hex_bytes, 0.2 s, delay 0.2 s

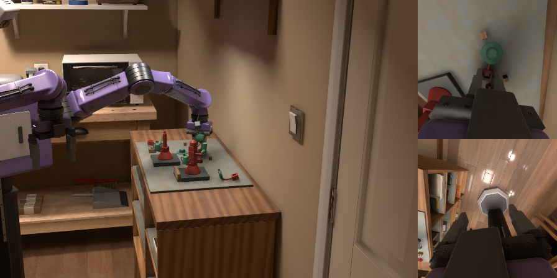R -420 482 1376, 0 100 0, -74 0 -67, 94. L -28 657 2019, 0 100 0, 96 0 -26, 23. Camera 696, 0 29 96, 100 -2 0

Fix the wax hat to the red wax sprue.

80080080080080080000079072A6008498E446CDCA
